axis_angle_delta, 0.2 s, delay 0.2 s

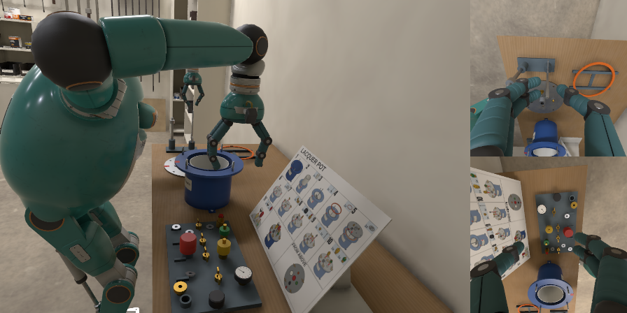R 365 -410 319, 1 -1 -100, -100 0 -1, 79, tips 0 -48 146, 12 48 147, -12 47 147. L 367 517 245, 1 -13 -99, 100 0 1, 24, tips 0 21 146, 12 -20 147, -12 -19 147. Base. Camera 198 -978 561, 25 90 -37, 97 -23 9

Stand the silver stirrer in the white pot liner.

right position: 0.0 0.0 0.0; gripper: 8.0; thumb: 0.0 0.0 0.0; index: 0.0 0.1 0.0; middle: 0.0 0.0 0.0
left position: 0.0 -0.2 -0.7; rotation: -0.10 -0.02 0.99 0.5; gripper: 2.4; thumb: 0.0 0.0 0.0; index: 0.0 0.0 0.0; middle: 0.0 0.0 0.0
base: 0.0 0.0 0.0
